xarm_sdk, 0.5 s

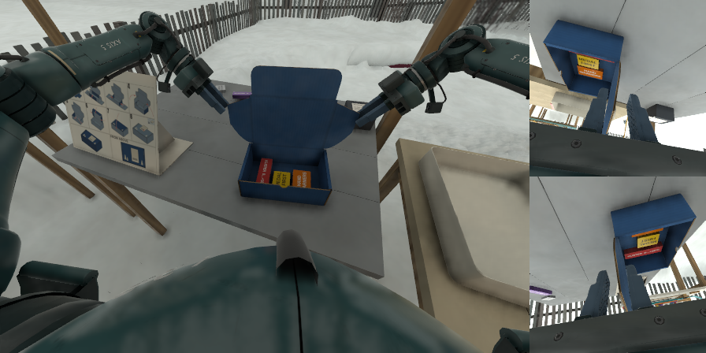R 573 -194 193, -2 64 -77, -100 0 2, 24. L 578 195 201, -3 -64 -77, 100 -2 -2, 27. Base. Head 7 49. Camera 107 10 453, 65 8 -75, 13 -99 0
right.set_servo_cartesian([573.4, -193.7, 193.2, 178.6, 39.9, -90.8])
right.set_gripper_position(185)
left.set_servo_cartesian([577.7, 194.5, 201.5, -178.3, 39.6, 89.9])
left.set_gripper_position(205)
base.move(0.0, 0.0, 0.0)
head.move(7.3, 48.9)

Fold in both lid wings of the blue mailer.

right.set_servo_cartesian([564.8, -173.6, 170.3, 179.4, 39.9, -97.5])
right.set_gripper_position(0)
left.set_servo_cartesian([574.0, 166.3, 168.0, -179.0, 39.6, 90.0])
left.set_gripper_position(1)
base.move(0.0, 0.2, 0.0)
head.move(7.4, 48.9)
